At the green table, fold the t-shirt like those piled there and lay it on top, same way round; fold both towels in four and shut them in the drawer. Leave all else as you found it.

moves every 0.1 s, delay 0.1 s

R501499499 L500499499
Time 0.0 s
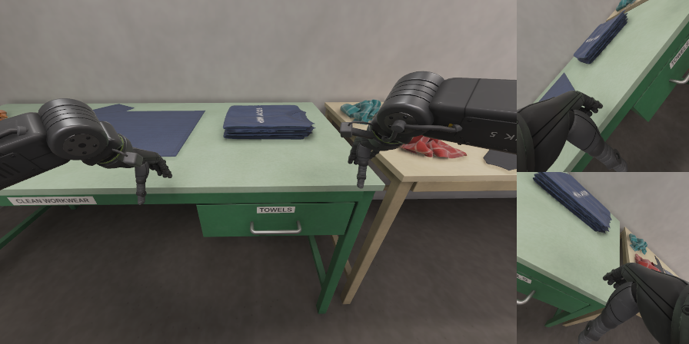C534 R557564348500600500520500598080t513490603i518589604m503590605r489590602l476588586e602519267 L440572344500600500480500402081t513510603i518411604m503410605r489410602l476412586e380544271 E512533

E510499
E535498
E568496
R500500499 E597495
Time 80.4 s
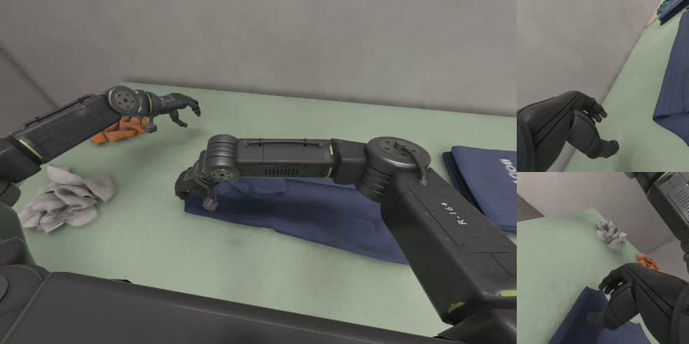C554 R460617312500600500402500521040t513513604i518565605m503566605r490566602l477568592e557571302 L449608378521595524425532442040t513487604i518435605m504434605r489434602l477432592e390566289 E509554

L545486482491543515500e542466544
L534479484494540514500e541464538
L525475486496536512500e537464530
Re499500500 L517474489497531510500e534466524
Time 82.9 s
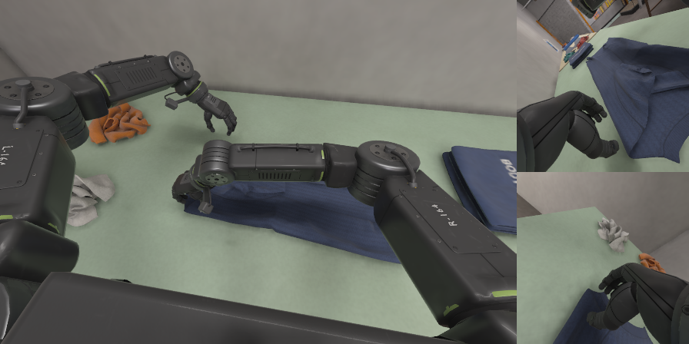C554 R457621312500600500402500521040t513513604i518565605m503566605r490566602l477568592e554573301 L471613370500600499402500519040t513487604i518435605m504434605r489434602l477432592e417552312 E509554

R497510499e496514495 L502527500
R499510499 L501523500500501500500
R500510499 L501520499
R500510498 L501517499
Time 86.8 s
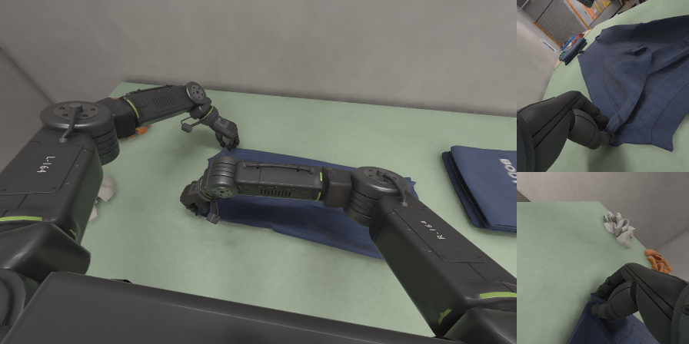C554 R459632312500600500402500521007t511525605i518546606m503544606r489539602l477540592e555585297 L475631370501600500402501521005t513474605i518458605m503455606r489461603l476459592e424563315 E509554

Rt504530488i499483493m501494495 Lt505457475
Rt507541477i498477488m502490493
Rt507539477i499477488 L501502499
hold
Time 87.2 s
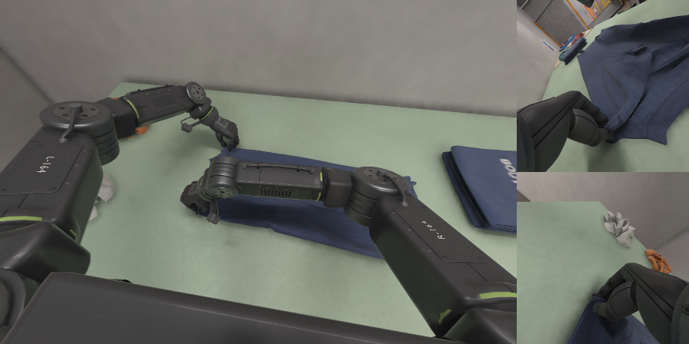C554 R459632312500600500402500521002t510529604i515545606m502544606r489538602l477540592e555585297 L475631370501600500402501521002t513470605i518456606m502456605r489461603l477460592e424563315 E509554

Rt507537478i498476488
Rt507536479
Ri497475487m504487493
hold
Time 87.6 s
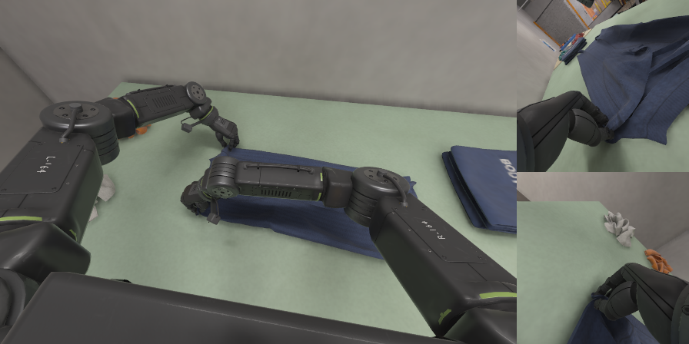C554 R459632312500600500402500521000t512534603i519546606m501544606r489538602l477540592e555585297 L475631370501600500402501521002t513470605i518456606m502456605r489461603l477460592e424563315 E509554

R501501500i496474487
R502498500 L502498499
R503494500t506535479m504486493 L502494499
R504490499 L504490498
R505486498 L505486498
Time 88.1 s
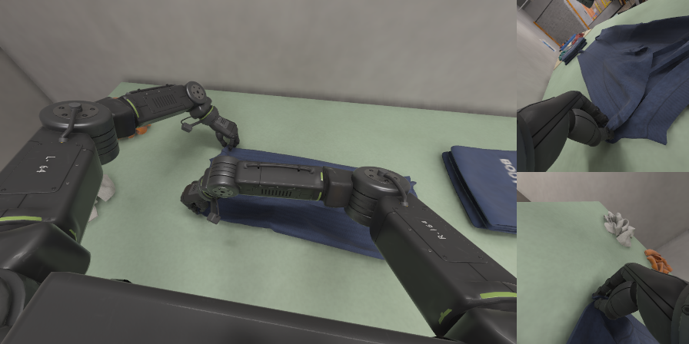C554 R459631312500600500402500521000t511534603i519545606m501543606r489538602l477540592e556585297 L475631370501600500402501521002t513470605i518456606m502456605r489461603l477460592e424562315 E509554

R506484497i496474486m503486492 L506483497
R507482497t507536478 L506481497e500488502
R508480498 L507480497
R509478498 L508478498
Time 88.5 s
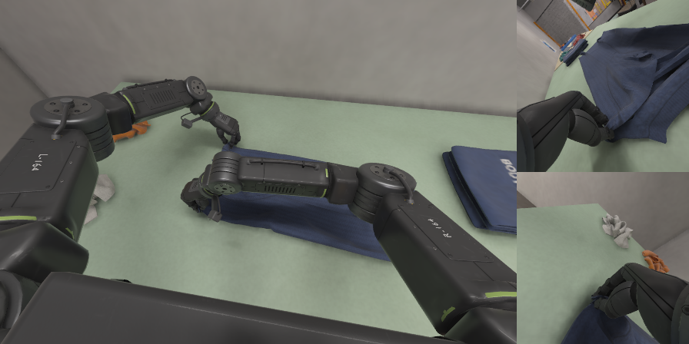C554 R461627311500600500402500521000t511534604i519545606m503544607r489538602l477540592e558583297 L476626369501600500402501521002t513470605i518456606m502456605r489461603l477460592e423560314 E509554

R510476497m502485491 L510476497
R511473496 L511473497
R512471496 L512470496
R514470496 L513469496
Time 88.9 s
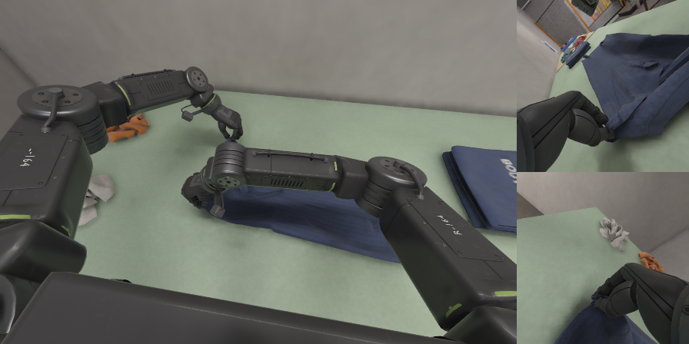C554 R463619310500600500402500521000t511534604i519545606m502544607r489538602l477540592e560579298 L479619369501600500402501521002t513470605i518456606m502456605r489461603l477460592e422555314 E509554

R515469496m503485492 L514468495
R515468495e510490502 L514468495e504482502
R516469495e514482504 L515469495
R516470495e515483503 L516470495
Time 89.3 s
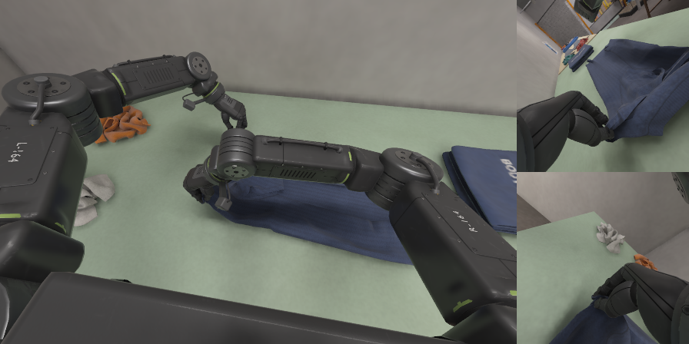C554 R468610310500600500402500521000t511535604i519545606m503544607r489538602l477540592e564575300 L483610368501600500402501521002t513470605i518456606m502456605r489461603l477460592e422550315 E509554

R517471495e515481503 L516471495
R517472495 L517471495
R517473495 L517472495
R518473495e517480501 L518472495
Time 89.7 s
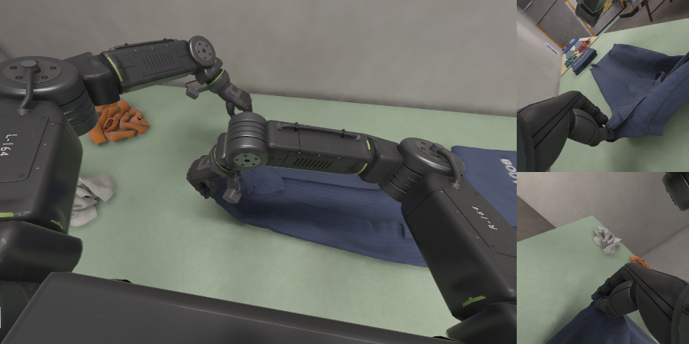C554 R472601308500600500402500521000t511535604i519545606m503544607r489538602l477540592e569570301 L487601367501600500402501521002t513470605i518456606m502456605r489461603l477460592e423545315 E509554

R519473495e519473501 L518473495
R520473495e520473500 L519473495
R521474494e520478498 L520474494
R521475494e518482497 L520474494
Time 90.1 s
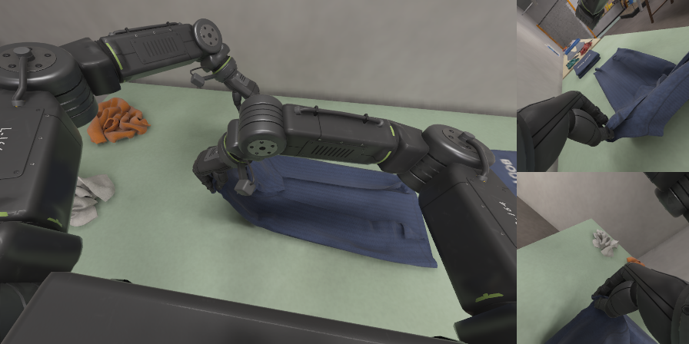C554 R478593307500600500402500521000t511535604i519545606m503544607r489538602l477540592e574563301 L493592366501600500402501521002t513470605i518456606m502456605r489461603l477460592e425541315 E509554

R522475494 L521475494
R522475494 L522475494
R523475494e522481493 L522475494
R522477494e523475492 L521476494
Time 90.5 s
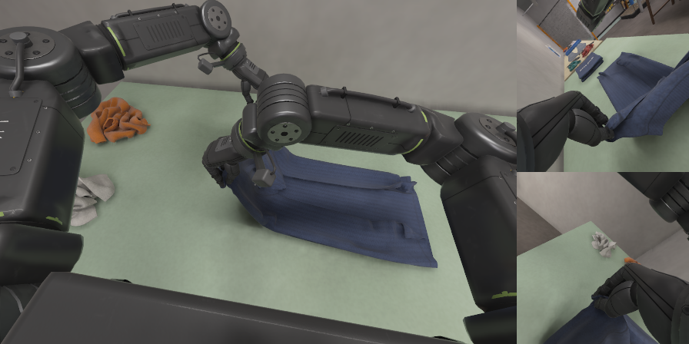C554 R485585306500600500402500521000t511535604i519545606m503544607r489538602l477540592e580557300 L499584365501600500402501521002t513470605i518456606m502456605r489461603l477460592e429537316 E509554

R517483495 L516482495
hold
hold
hold
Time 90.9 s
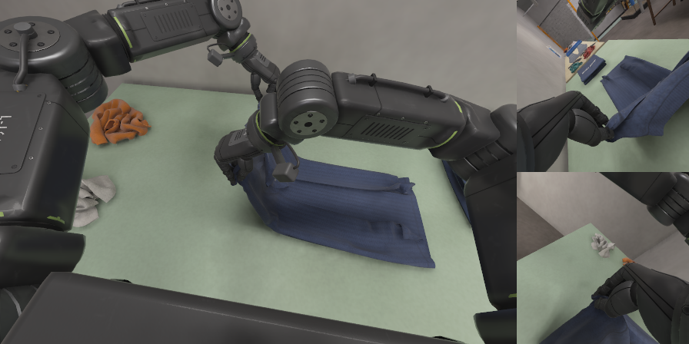C554 R490581305500600500402500521000t511535604i519545606m503544607r489538602l477540592e586553298 L505580363501600500402501521002t513470605i518456606m502456605r489461603l477460592e432535317 E509554

hold
hold
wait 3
L499499499
hold
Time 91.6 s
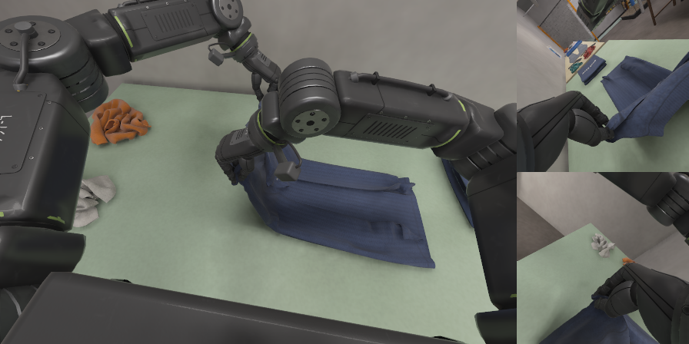C554 R491580305500600500402500521000t511535604i519545606m503544607r489538602l477540592e586552298 L505580363501600500402501521002t513470605i518456606m502456605r489461603l477460592e432535317 E509554

hold
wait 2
R499499499 L499500499 B500499500
R497499499 L496500499 B500497500
R494499499 L494500499 B501495500
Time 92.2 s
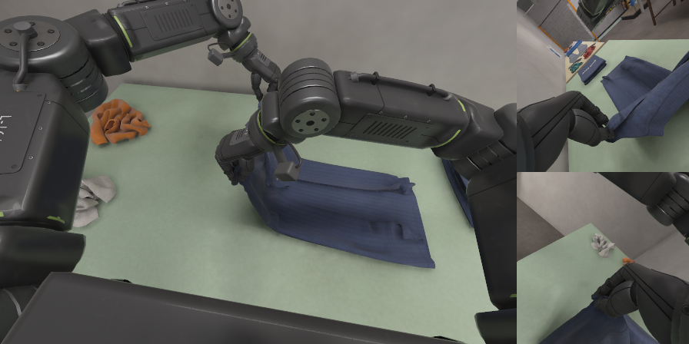C554 R490580305500600500402500521000t511535604i519545606m503544607r489538602l477540592e586552298 L505580363501600500402501521002t513470605i518456606m502456605r489461603l477460592e432535316 E509554

R492499498 L492499498 B501493500
R489500499 L490499498 B502491500
R487500499 L487499498 B502489500
R485499499 L485499499 B502487500
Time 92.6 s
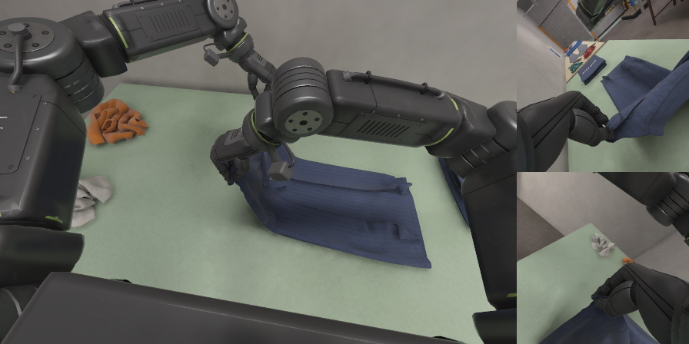C554 R488580305500600500402500521000t511535604i519545606m503544607r489538602l477540592e584552299 L502580363501600500402501521002t513470605i518456606m502456605r489461603l477460592e430535316 E509554

R483499498 L483499499 B502486500
R481499498 L481499498 B502486500
R480499498 L479499499 B502485499
R478499499 L478499499 B502484499
